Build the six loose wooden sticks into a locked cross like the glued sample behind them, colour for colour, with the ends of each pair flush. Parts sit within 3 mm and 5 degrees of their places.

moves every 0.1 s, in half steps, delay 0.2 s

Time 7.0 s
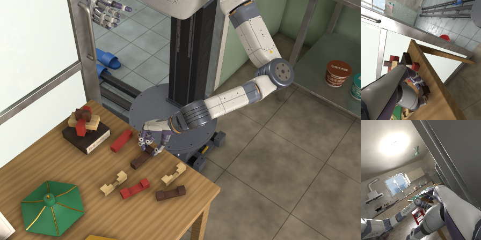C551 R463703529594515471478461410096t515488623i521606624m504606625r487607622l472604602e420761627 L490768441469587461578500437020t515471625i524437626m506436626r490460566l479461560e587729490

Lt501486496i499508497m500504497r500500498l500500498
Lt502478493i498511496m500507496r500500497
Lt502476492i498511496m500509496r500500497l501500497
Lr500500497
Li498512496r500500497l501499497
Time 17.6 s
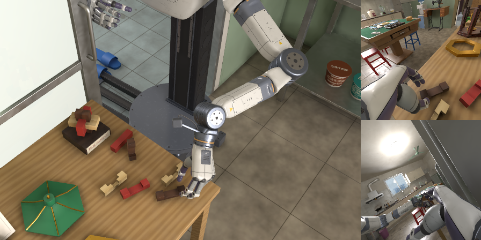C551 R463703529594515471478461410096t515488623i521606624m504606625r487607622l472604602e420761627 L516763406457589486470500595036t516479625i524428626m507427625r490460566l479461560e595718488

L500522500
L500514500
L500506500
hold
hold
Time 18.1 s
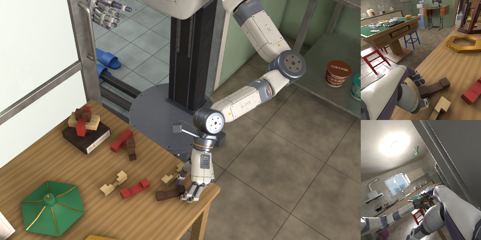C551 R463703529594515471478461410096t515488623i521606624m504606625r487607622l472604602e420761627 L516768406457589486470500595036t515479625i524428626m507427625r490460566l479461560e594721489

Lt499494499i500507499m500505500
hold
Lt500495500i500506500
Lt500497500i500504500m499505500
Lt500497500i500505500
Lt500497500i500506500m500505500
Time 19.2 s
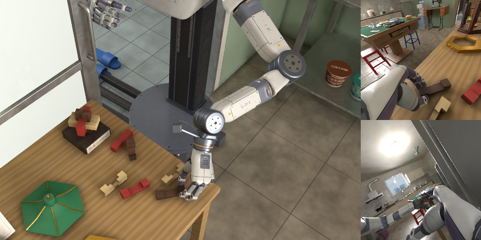C551 R463703529594515471478461410096t515488623i521606624m504606625r487607622l472604602e420761627 L516768406457589486470500595020t515472625i524437626m507437625r490460566l479461560e594721489

Lt502477493i498512496m499507496r500500497l501500497
Lt502477493i498512496m499508497r500500497l501499497
Lm500509497r500500497l501499497
Lt502480494m500508497r500500497
Lt502478493i498512496r500500497l500500498
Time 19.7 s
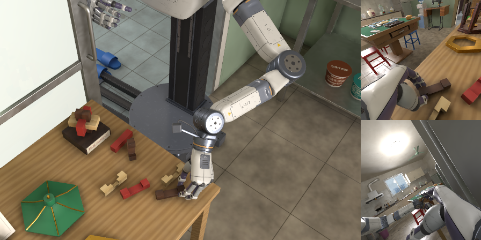C551 R463703529594515471478461410096t515488623i521606624m504606625r487607622l472604602e420761627 L516769406457589486470500595017t515470624i524439626m506438625r490460563l479461557e594721489

Lr500500497l500500498
L500500500l500500498e503492497
L500490500r500499497l500499498
L500476500
L499448498t502482494i498511496m499508497l500499498
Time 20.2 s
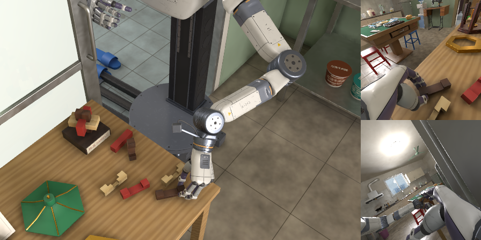C551 R463703529594515471478461410096t515488623i521606624m504606625r487607622l472604602e420761627 L516769406457589486470500595016t515470624i524439626m507438625r490460559l479460553e594720489

L498430501497502499500t502485495i499509497m499506497r499499499
L489434506494508489500l500499499
L479454512491516480500r499498499
L471474515486522473500m500506498
L471486515485522471500
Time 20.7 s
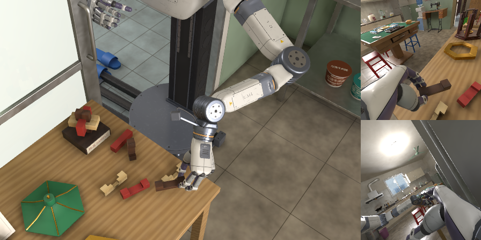C551 R463703529594515471478461410096t515488623i521606624m504606625r487607622l472604602e420761626 L515756407461591485473504596017t514470624i524439626m506438625r490458556l478458551e595716487

L472490516485522471500
L472492516485522471500
L472492516484524472500
L472492516484524472500
L472492516485524471500
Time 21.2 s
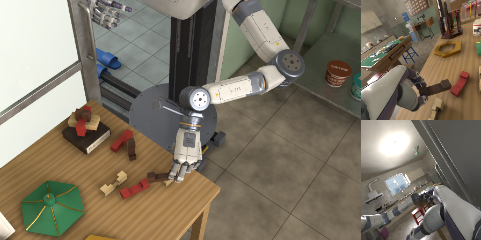C551 R463703529594515471478461410096t515488623i521606624m504606625r487607622l472604602e420761626 L508753410481596480495520598017t514470624i524439626m507438625r490457556l478458551e591716484

L471492519485522471500
L473494518485522471500
L473492518485522471500
L472494516485522471500t503485496i498509497
L472492516484522472500e483496489
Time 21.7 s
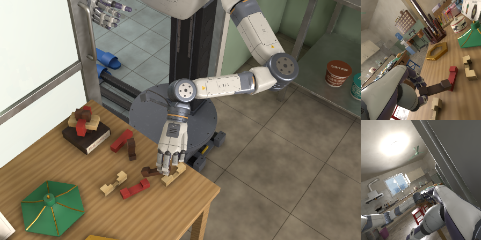C551 R463703529594515471478461410096t515488623i521606624m504606625r487607622l472604602e420761626 L502751414500595469521530593017t514470624i524439626m507438625r490457556l478458551e586717482

L473494518484524472500
L473492518485524471500
L473494518485522471500
L474494518485522471500
L474496518485522471500
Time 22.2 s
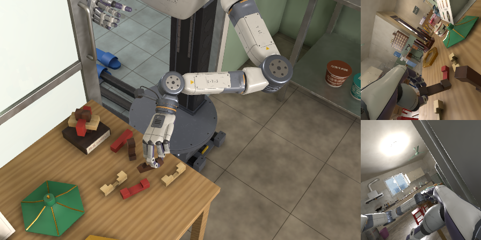C551 R463703529594515471478461410096t515488623i521606624m504606625r487607622l472604602e420761627 L496749418516588456546533582017t515470624i524439626m507438625r490457556l478458551e582717479

L474494518485522471500
L474494518485522471500
L474494518485524471500
L474496518485524471500
L475496520485524471500
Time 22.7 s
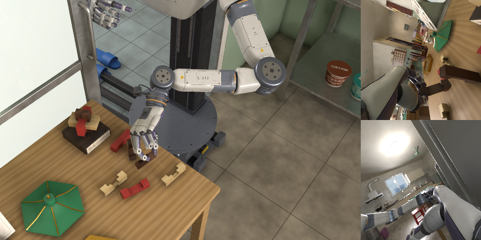C551 R463703529594515471478461410096t515488623i521606624m504606625r487607622l472604602e420761627 L490747421527576441569527568017t515470624i524439626m507438625r490457556l478458551e577718477

L474494518484522474500
L474494518484522472500
L474496518485522471500
L476496517485522471500e486490490
L477502519485522471500
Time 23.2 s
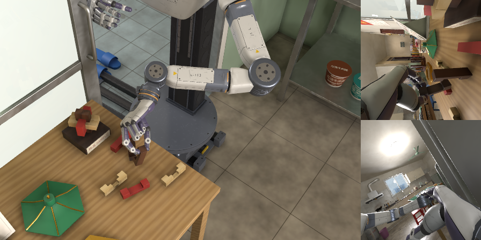C551 R463703529594515471478461410096t515488623i521606624m504606625r487607622l472604602e420761627 L484745425531560427586515549017t515470624i524439626m507438625r490457556l478458551e573718475

L478510516486522473500
L485530512491516482500
L493542505495508491500
L499536503
hold
